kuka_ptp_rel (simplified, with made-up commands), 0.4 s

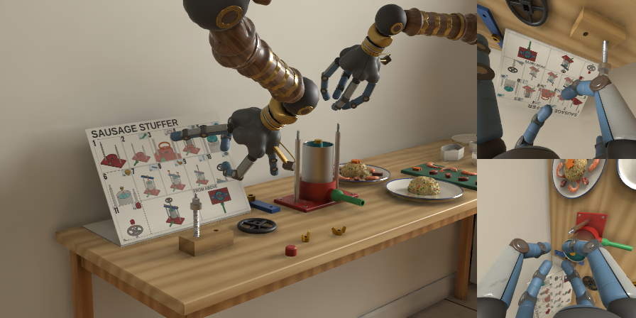R joints 75 60 -113 133 20 -82 -63, 601 -256 296, 58 -5 -81, -47 80 -38, 37, tips 0 -28 179, 29 0 179, 0 29 179, -29 0 179. L joints 58 72 -138 123 -13 -68 77, 621 223 207, 79 -2 -61, -52 51 -68, 32, tips 0 26 163, 146 0 157, 0 -25 162, -146 0 157. Torso joints 535. Base. Camera -421 1427 591, 62 -75 -24, -77 -64 0

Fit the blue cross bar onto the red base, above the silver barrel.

R: PTP_REL {A1 -16.57, A2 -0.75, A3 16.50, A4 -16.26, A5 26.20, A6 -1.42, A7 -6.16}
L: PTP_REL {A1 0.06, A2 0.01, A3 -0.06, A4 0.18, A5 -0.11, A6 -0.16, A7 0.00}
